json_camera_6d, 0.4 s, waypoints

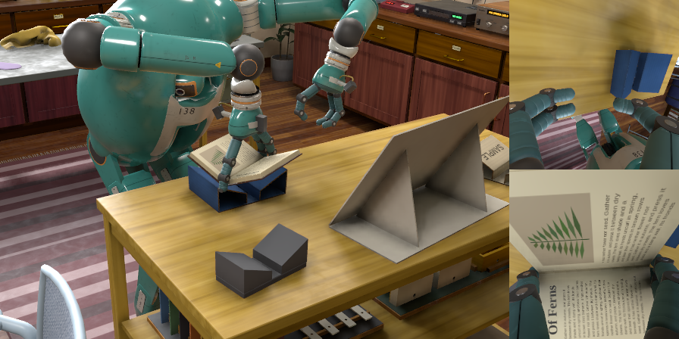R -16 4 1356, 0 90 44, 56 -37 74, 126, tips 0 -82 141, 12 82 142, -12 83 141. L 141 -113 1600, -36 92 16, -75 -19 -64, 49, tips 0 34 130, 12 -32 131, -12 -32 131. Base. Camera 687, 1 -91 -41
{"right": {"position": [-0.016, 0.004, 1.356], "rotation": [-0.827, -0.247, 0.505, 0.563, -0.367, 0.741], "gripper": 0.126, "thumb": [0.000, -0.082, 0.141], "index": [0.012, 0.082, 0.142], "middle": [-0.012, 0.083, 0.141]}, "left": {"position": [0.141, -0.113, 1.600], "rotation": [0.556, 0.349, -0.754, -0.748, -0.185, -0.637], "gripper": 0.049, "thumb": [0.000, 0.034, 0.130], "index": [0.012, -0.032, 0.131], "middle": [-0.012, -0.032, 0.131]}, "base": [0.000, 0.000, 0.000]}

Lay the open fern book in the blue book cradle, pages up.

{"right": {"position": [-0.025, -0.012, 1.409], "rotation": [-0.990, -0.080, 0.118, 0.141, -0.442, 0.886], "gripper": 0.126, "thumb": [0.000, -0.059, 0.149], "index": [0.012, 0.065, 0.148], "middle": [-0.012, 0.065, 0.148]}, "left": {"position": [0.141, -0.113, 1.600], "rotation": [0.556, 0.343, -0.757, -0.745, -0.198, -0.637], "gripper": 0.049, "thumb": [0.000, 0.034, 0.129], "index": [0.012, -0.033, 0.131], "middle": [-0.012, -0.033, 0.131]}, "base": [0.000, -0.001, 0.000]}
